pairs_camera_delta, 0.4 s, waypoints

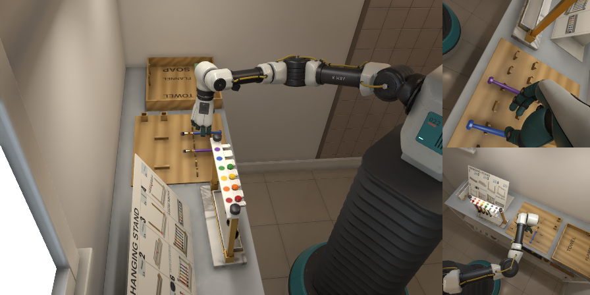R -54 -77 1432, -5 38 92, -11 92 -38, 25, tips 15 26 124, 24 67 125, 6 67 125, -10 40 66, -21 39 59. Base. Camera 1016, 6 -73 -68

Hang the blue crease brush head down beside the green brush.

position x=-12 y=-11 z=+20 rotation rx=-7.2 ry=-10.9 rz=-8.8 grip=-1 thumb thumb_x=+0 thumb_y=+0 thumb_z=+0 middle middle_x=+1 middle_y=+0 middle_z=+0 ring ring_x=+0 ring_y=+0 ring_z=+0 little little_x=+0 little_y=+0 little_z=+0 | base forward=+0 left=+0 turn_left=+0.0
